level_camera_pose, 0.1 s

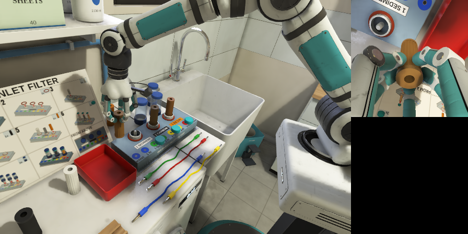R -136 422 578, 1 100 0, -93 1 -38, 28, tips 0 -21 146, 19 -6 146, 13 17 146, -14 18 146, -21 -6 145. Base. Camera 599, 8 57 82, 99 -14 0
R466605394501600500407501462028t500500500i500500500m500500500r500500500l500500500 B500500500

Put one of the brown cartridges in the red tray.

R458610385500600500410500457013t500527482i466511474m476470471r523469471l536510473
